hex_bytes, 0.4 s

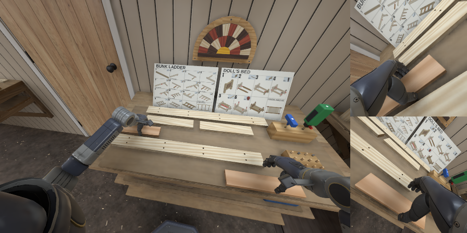R 366 497 190, 0 100 0, 11 0 99, 80, tips 15 -1 124, 21 94 125, 4 94 125, -12 95 122, -28 96 107. L -188 568 483, -7 100 1, -20 -1 -98, 57, tips 16 -10 125, 20 -82 125, 4 -81 126, -12 -81 122, -28 -77 109. Base. Head 10 44. Camera 1418, 0 69 72, 100 0 0

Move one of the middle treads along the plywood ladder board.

8C98168EF8008008002A080080080080080080080080080080080080080080080080780280B80080080060E7EAB3A9678046198807EB6D68487F67738197FF7D8800800800800800800
